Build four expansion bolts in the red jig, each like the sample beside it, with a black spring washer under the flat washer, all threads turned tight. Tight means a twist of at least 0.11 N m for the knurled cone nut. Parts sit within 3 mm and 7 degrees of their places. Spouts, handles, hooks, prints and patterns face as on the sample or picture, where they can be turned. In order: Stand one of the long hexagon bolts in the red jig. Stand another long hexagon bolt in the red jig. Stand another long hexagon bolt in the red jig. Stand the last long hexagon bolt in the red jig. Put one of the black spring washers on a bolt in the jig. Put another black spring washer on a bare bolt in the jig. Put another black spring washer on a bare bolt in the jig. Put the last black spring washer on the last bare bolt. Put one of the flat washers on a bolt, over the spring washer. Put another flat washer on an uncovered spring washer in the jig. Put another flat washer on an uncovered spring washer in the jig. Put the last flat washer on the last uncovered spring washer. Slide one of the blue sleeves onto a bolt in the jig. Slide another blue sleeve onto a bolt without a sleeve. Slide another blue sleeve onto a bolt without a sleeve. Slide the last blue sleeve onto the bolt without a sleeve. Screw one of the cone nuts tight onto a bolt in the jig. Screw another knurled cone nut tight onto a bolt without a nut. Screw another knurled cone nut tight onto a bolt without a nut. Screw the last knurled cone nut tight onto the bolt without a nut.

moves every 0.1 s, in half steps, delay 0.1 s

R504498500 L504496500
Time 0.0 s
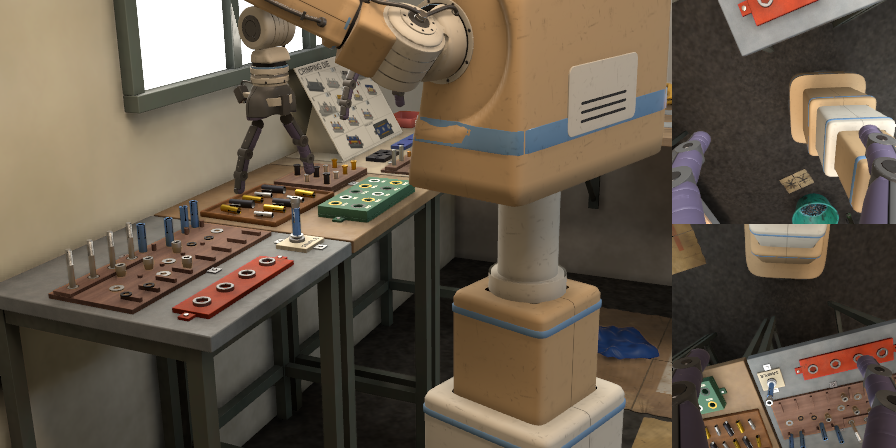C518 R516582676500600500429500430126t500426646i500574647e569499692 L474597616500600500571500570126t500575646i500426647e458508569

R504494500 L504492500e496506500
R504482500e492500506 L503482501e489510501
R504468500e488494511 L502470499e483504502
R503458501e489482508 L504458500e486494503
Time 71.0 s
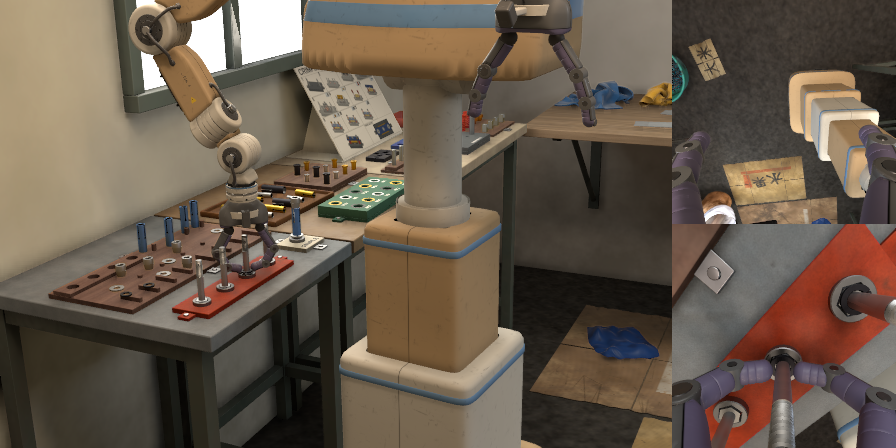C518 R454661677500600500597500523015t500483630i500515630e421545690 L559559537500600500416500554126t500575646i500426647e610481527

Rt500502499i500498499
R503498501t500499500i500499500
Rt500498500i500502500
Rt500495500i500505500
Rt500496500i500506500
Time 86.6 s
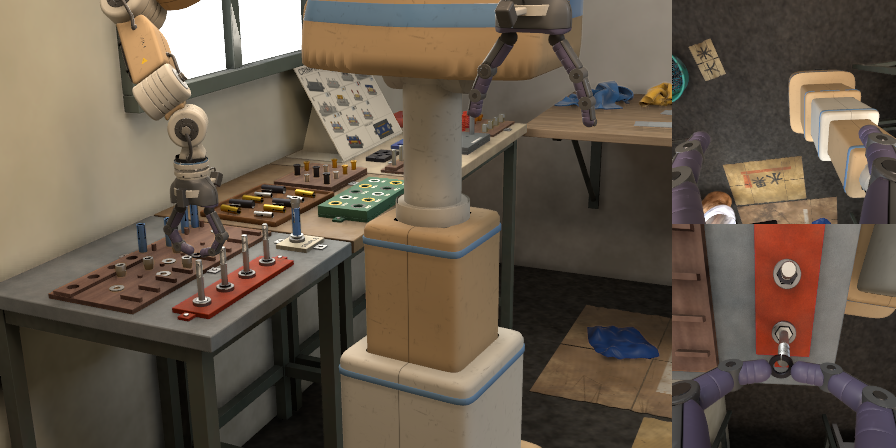C518 R436640644500600500589500455015t500482630i500513631e412534678 L560559537500600500416500554126t500575646i500426647e610481527

R504506500
R504506500
R502506499
R502506499
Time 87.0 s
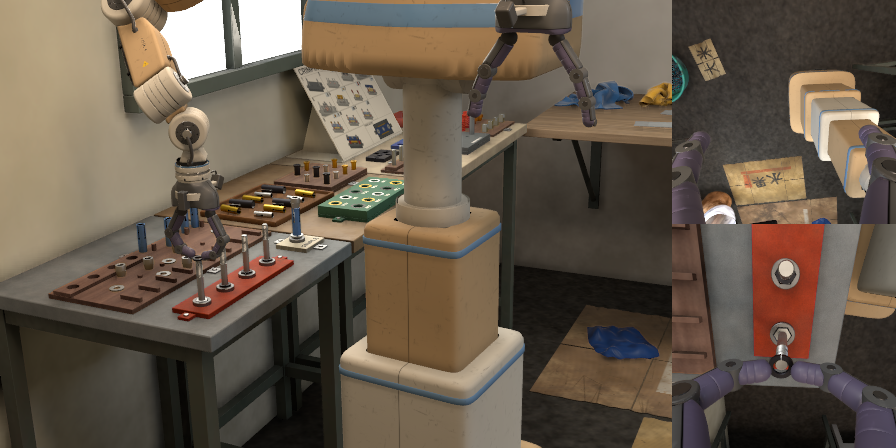C518 R437642643500600500589500455015t500482630i500513631e412535678 L560559537500600500416500554126t500575646i500426647e610481527

R503506501
R501512502
R501522502
R503530501
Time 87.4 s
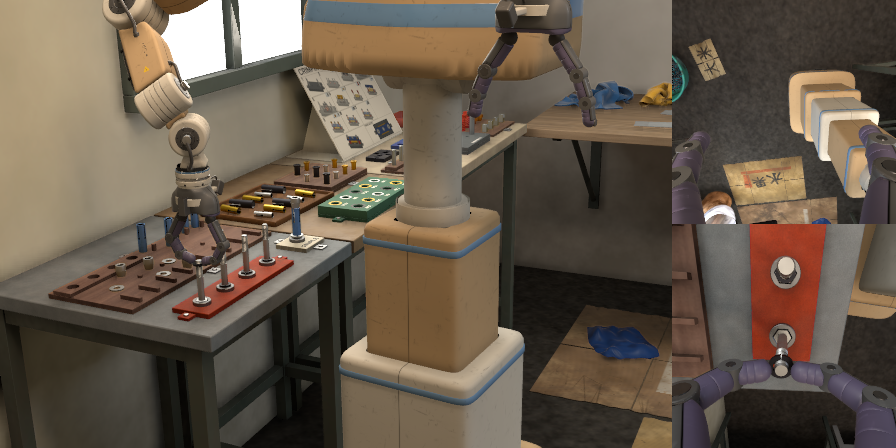C518 R437645643500600500589500455015t500482630i500513631e413536677 L560559537500600500416500554126t500575646i500426647e610481527

R502536504
R501538502e510520481
R503538501
R502536499
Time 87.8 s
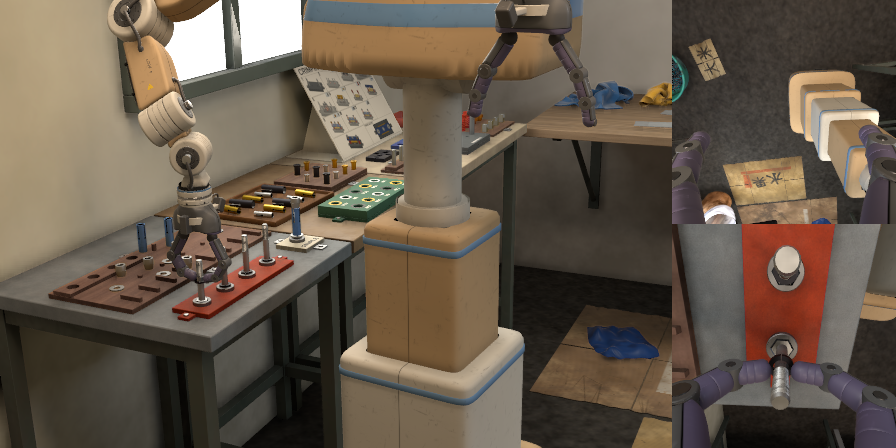C518 R437654643500600500589500455015t500482630i500513631e415541674 L560559537500600500416500554126t500575646i500426647e610481527

R502534504
R502524504
R503512501
R501504502
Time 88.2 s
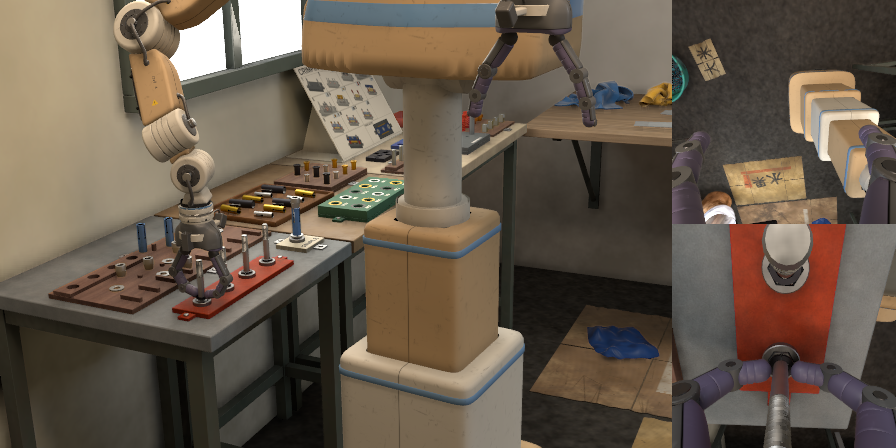C518 R437660643500600500589500455015t500482630i500513631e418545672 L560559537500600500416500554126t500575646i500426647e610481527

hold
hold
hold
Rt500502499i500497499
Rt500500499i500499500
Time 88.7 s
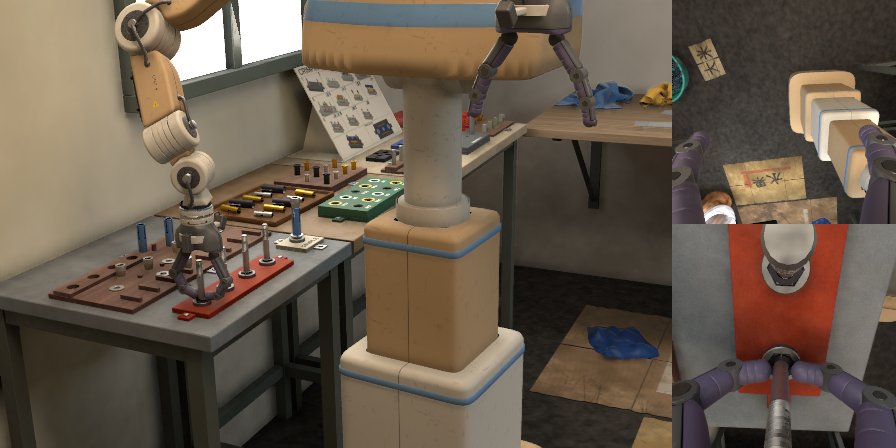C518 R437661643500600500589500455015t500482630i500513631e418546672 L560559537500600500416500554126t500575646i500426647e610481527

Rt500498500i500502500
Rt500495500i500505500
Rt500492501i500511500
Rt500495500
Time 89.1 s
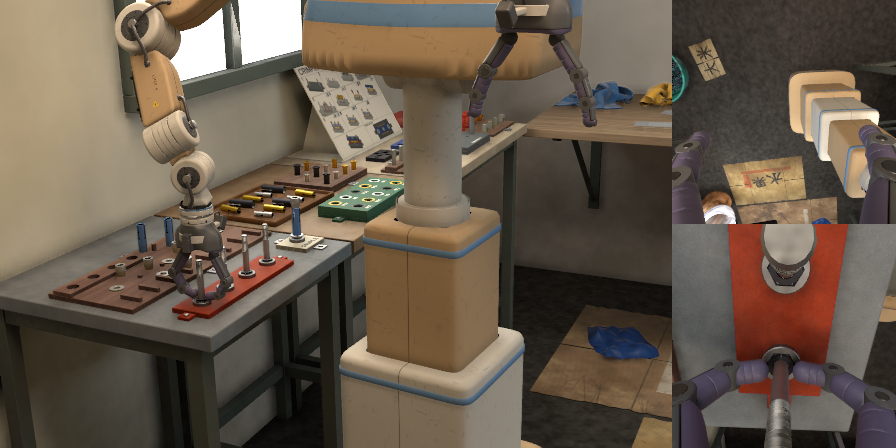C518 R437661643500600500589500455021t500479630i500516631e418545672 L560559537500600500416500554126t500575646i500426647e610481527

hold
hold
hold
Rt500501500
R501490502
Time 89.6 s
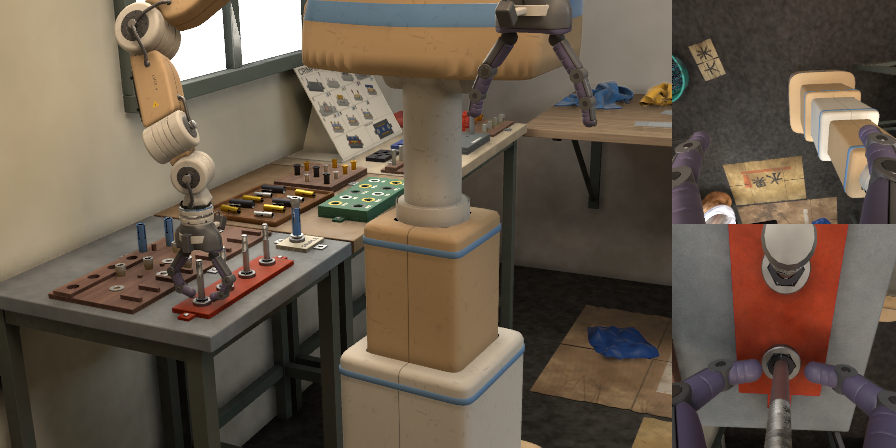C518 R437661643500600500589500455032t500475630i500524631e418545672 L560559537500600500416500554126t500575646i500426647e610481527

R501476502
R500458500
R502440499
R502422504
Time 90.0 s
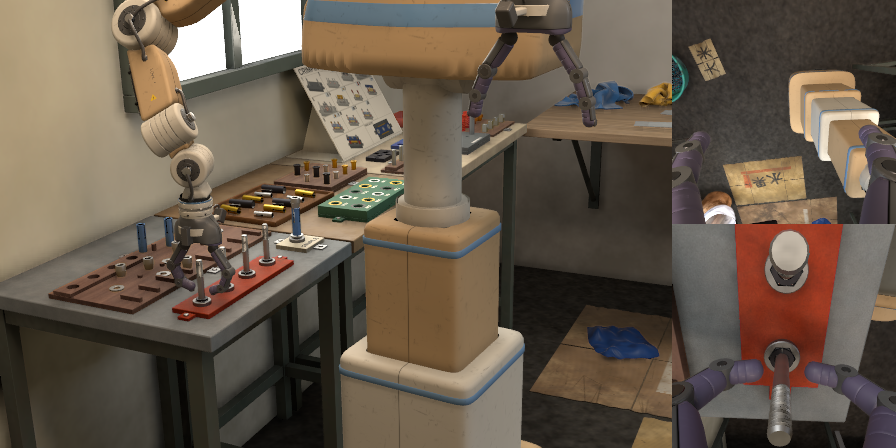C518 R437656643500600500589500455032t500476630i500524631e417543673 L560559537500600500416500554126t500575646i500426647e610481527

R501410506
R500422530500506500500
R499456566502514499500
R499486591502518499500
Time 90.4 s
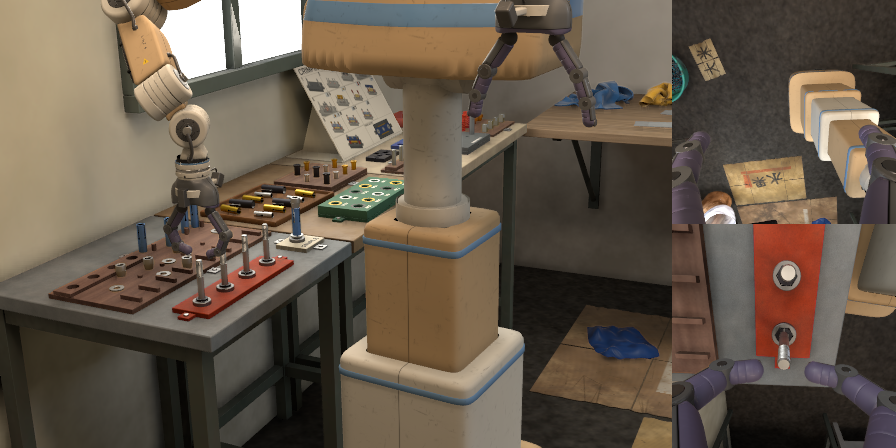C518 R437639646499600499588500453032t500476630i500524631e412533681 L559559537500600500416500554126t500575646i500426647e610481527

R497504601500520500500
R497510601500522500500
R497512601500522500500
R496512599500522500500
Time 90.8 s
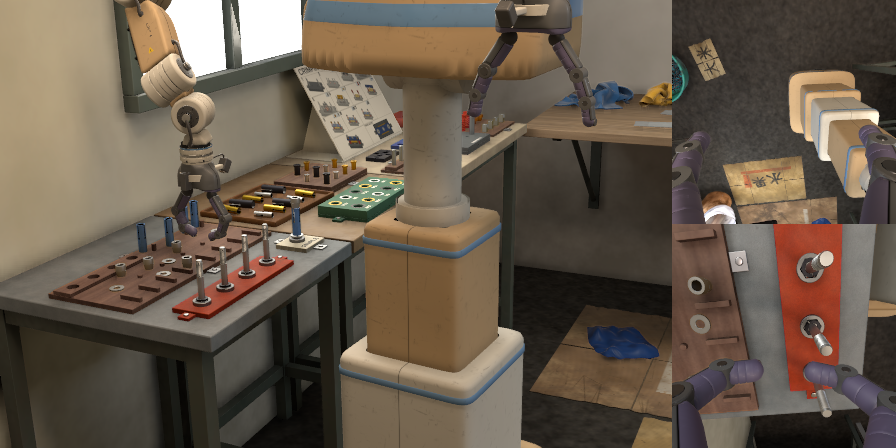C518 R436639667500600500580501440032t500476630i500524631e413526696 L559559537500600500416500554126t500575646i500426647e610481527

R497512601500522500500
R497512601498520501500
R497512601498522501500
R496510599500522500500
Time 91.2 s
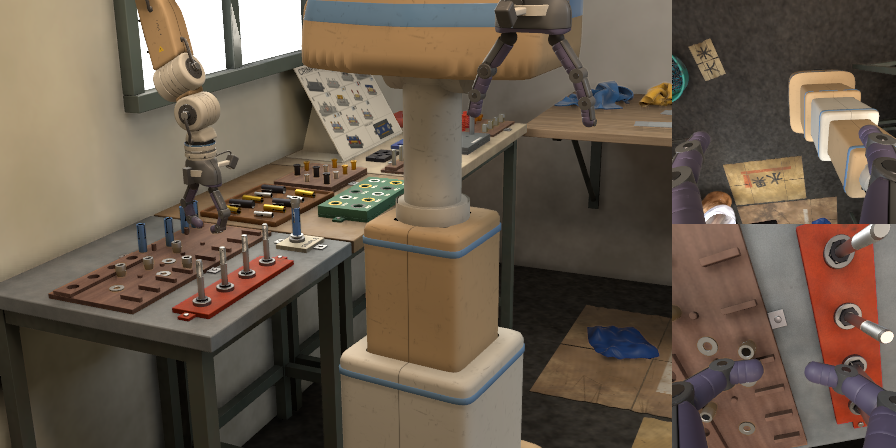C518 R434643689500600501569501428032t500476630i500524631e416521705 L559559537500600500416500554126t500575646i500426647e610481527

R497510601500522500500
R496512604500522500500
R497512601498522501500
R498512603498522501500e512528505
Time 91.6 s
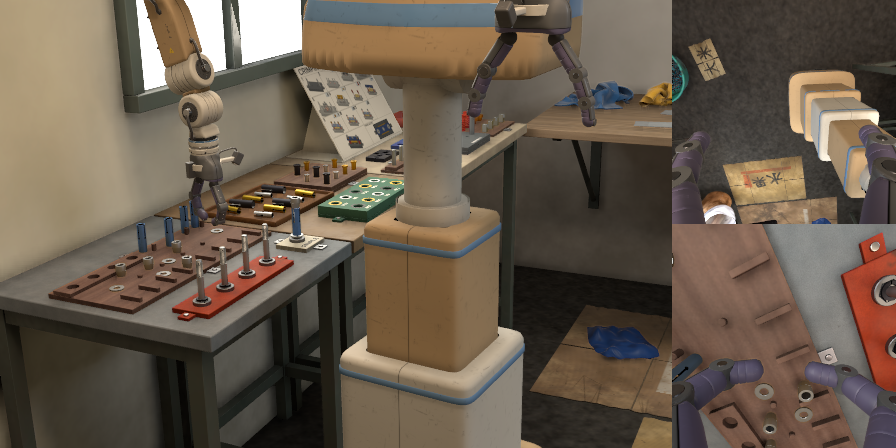C518 R433646711500600501556500417032t500476630i500524631e418521709 L559559537500600500416500554126t500575646i500426647e610481527

R499512600500522500500
R498510598500522500500
R497510601501522502500
R498516585501518502500
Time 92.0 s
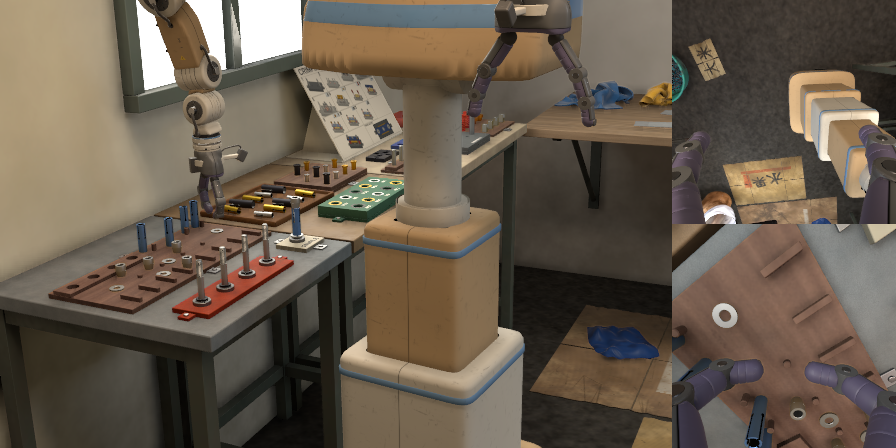C518 R432649733501600500541500409032t500476630i500524631e422528711 L559559537500600500416500554126t500575646i500426647e610481527

R499528566501514502500
R499530541501508502500
R500528521501504502500
R499518507
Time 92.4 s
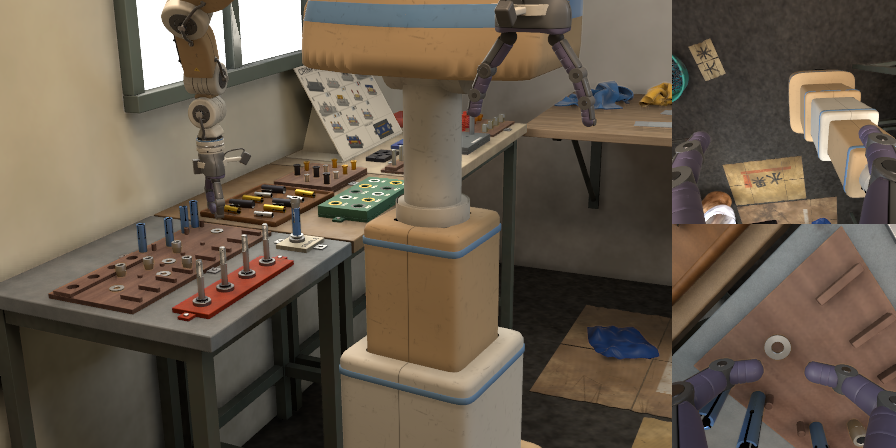C518 R431655747501600500532499405032t500476630i500524631e432540715 L559559537500600500416500554126t500575646i500426647e610481527

hold
hold
hold
R503508501
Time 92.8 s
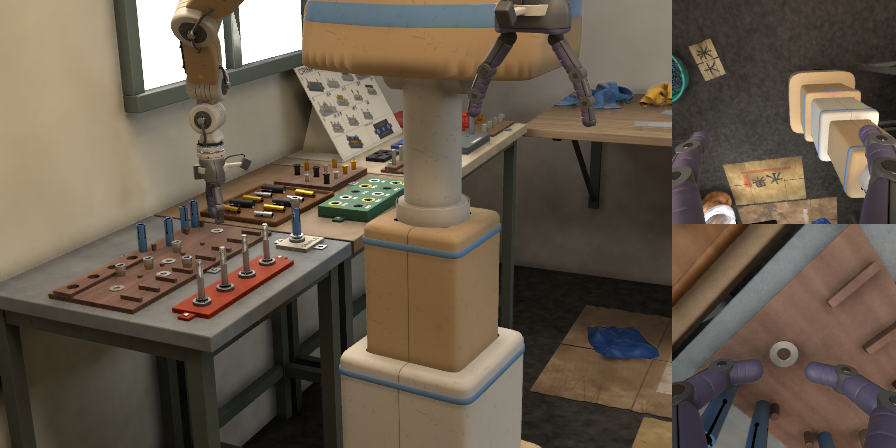C518 R431657748500600500531500405032t500476630i500524631e435542716 L559559537500600500416500554126t500575646i500426647e610481527

R503518501
R503522501
R503520501
R503514501
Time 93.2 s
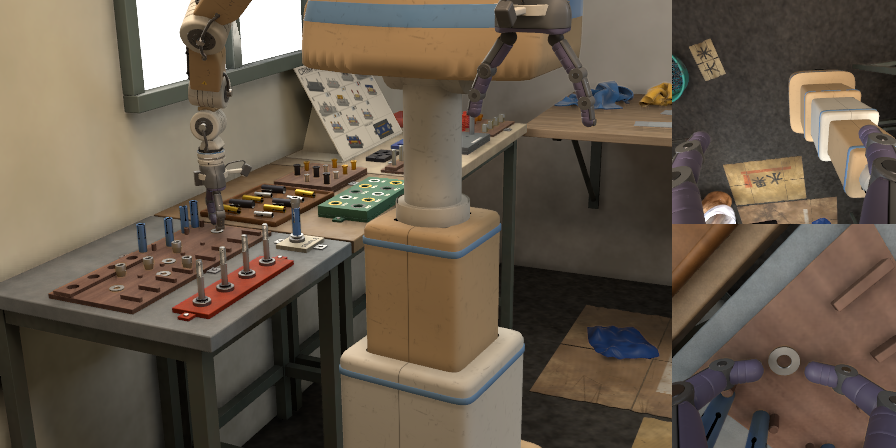C518 R431661748500600500531500405032t500476630i500524631e439546716 L559559537500600500416500555126t500575646i500426647e610481527

R503508501
hold
hold
hold
Rt500505500i500495500
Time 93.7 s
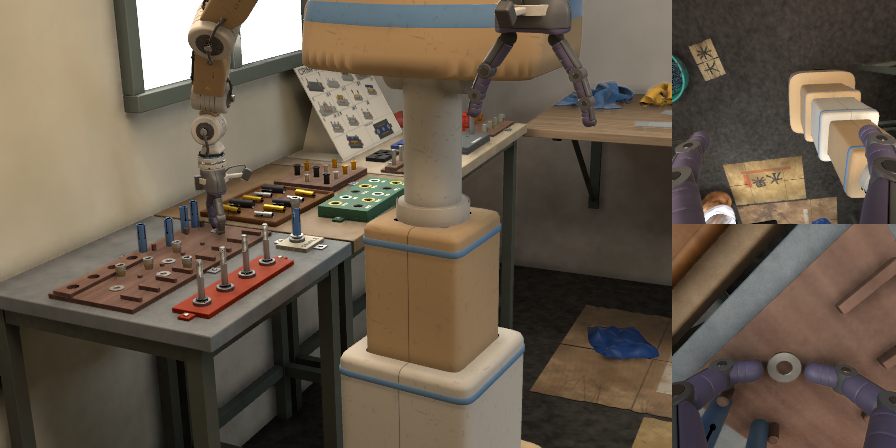C518 R431663748500600500531500405031t500476630i500524631e442549716 L559559537500600500416500554126t500575646i500426647e610481527

hold
Ri500495500
Rt500502500i500495500
Rt500502500i500495500
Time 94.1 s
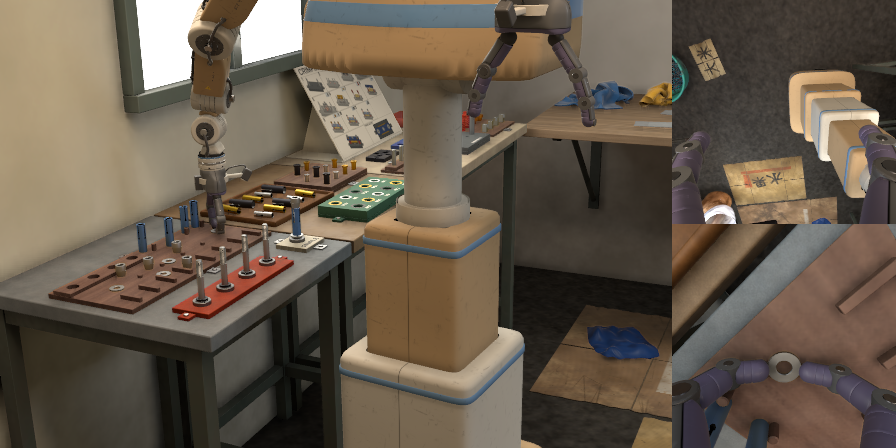C518 R431663748500600500531500405022t500480630i500519631e442549716 L559559537500600500416500554126t500575646i500426647e610481527

Rt500499499i500498499
Rt500501498i500495497
hold
Rt500504498i500495498
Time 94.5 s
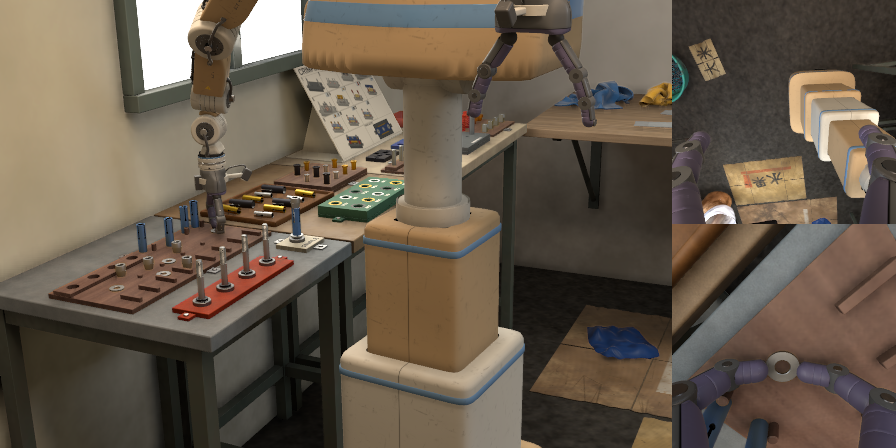C518 R431663748500600500531500405022t500479630i500518630e442549716 L559559537500600500416500554126t500575646i500426647e610481527

R501490502t500504499
R502482499
R506472490
R513464482
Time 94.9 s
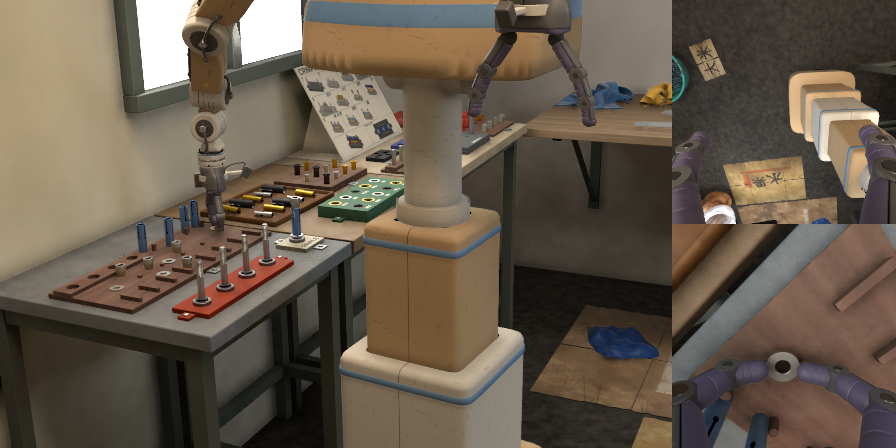C518 R431661748500600500531500405021t500480630i500518630e440547716 L559559537500600500416500554126t500575646i500426647e610481527

R523462463
R537464442
R545466426
R550466419
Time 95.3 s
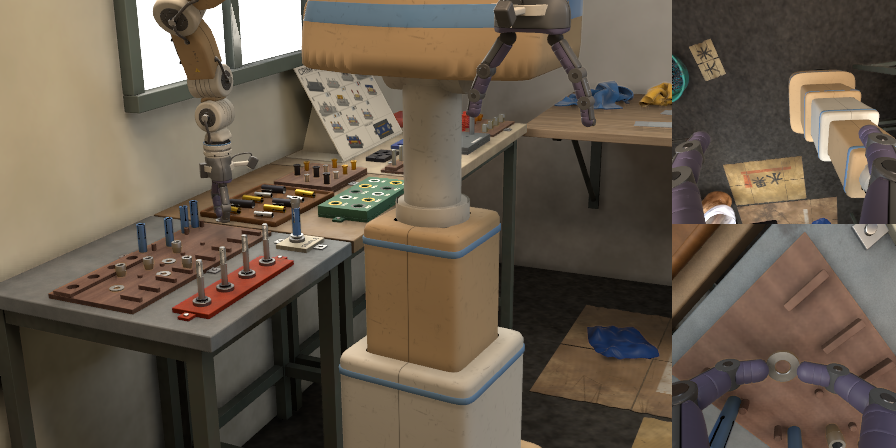C518 R436653738499600501531501405021t500480630i500518630e428536713 L559559537500600500416500554126t500575646i500426647e610481527

R552466418
R552464418
R550466419
R550466419
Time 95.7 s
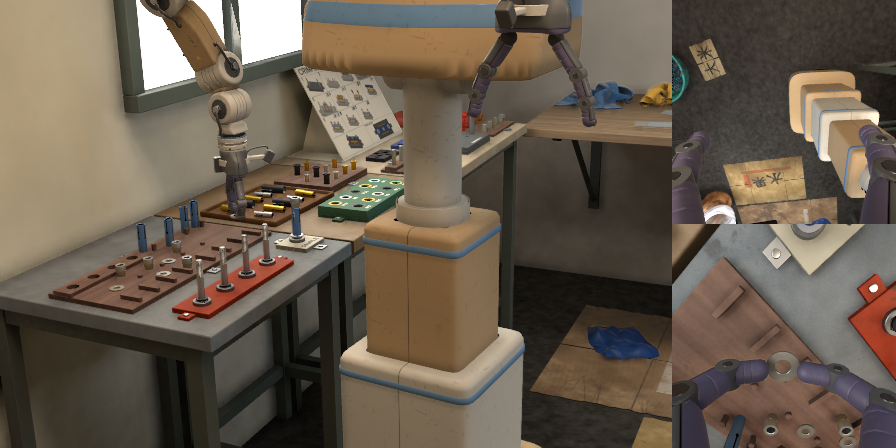C518 R447646720500600501531501405021t500480630i500518630e422528711 L559559537500600500416500554126t500575646i500426647e610481527

R549466417
R548466420
R545468426
R538476439
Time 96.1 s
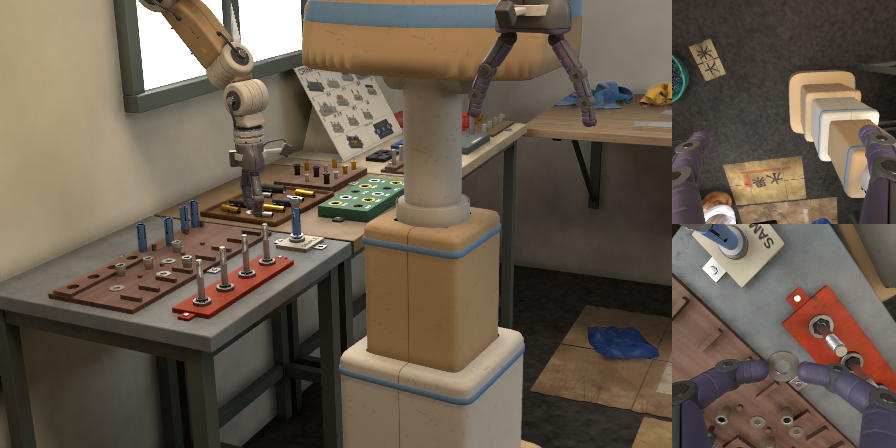C518 R457639703500600501531501405021t500480630i500518630e420525710 L559559537500600500416500554126t500575646i500426647e610481527

R529494453
R520512469
R510516485
R505512497
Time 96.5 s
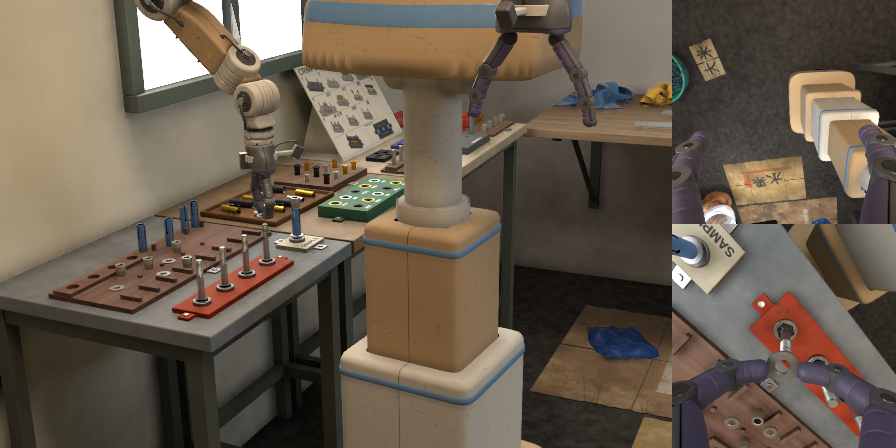C518 R462639693500600500531500405021t500480630i500518630e420530708 L559559537500600500416500554126t500575646i500426647e610481527

R503506501
hold
hold
R501502502
R500506500
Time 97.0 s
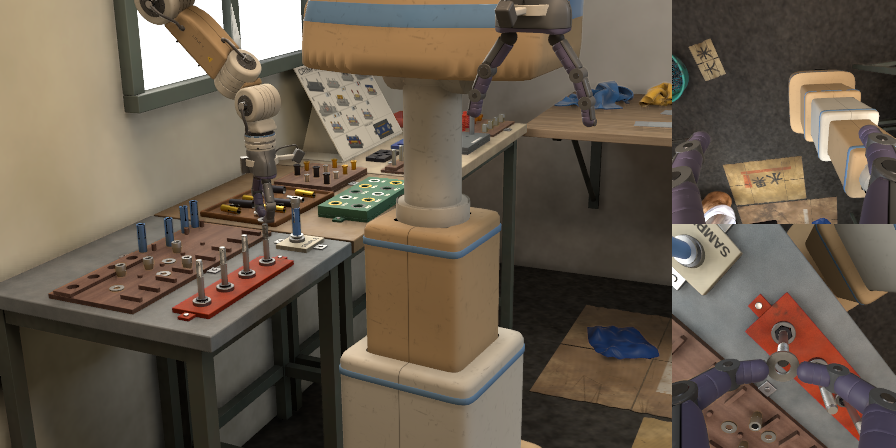C518 R462641693500600500531500405021t500480630i500518630e421531707 L559559537500600500416500554126t500575646i500426647e610481527

R502508499
R503506501
R504506503e497506490
R502506504
